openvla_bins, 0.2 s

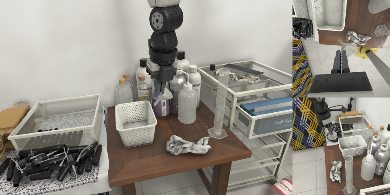R 36 -20 526, -4 80 60, 94 -18 30, 2. Camera 460, -8 -89 -46

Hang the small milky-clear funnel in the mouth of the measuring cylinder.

140 114 129 126 134 117 0
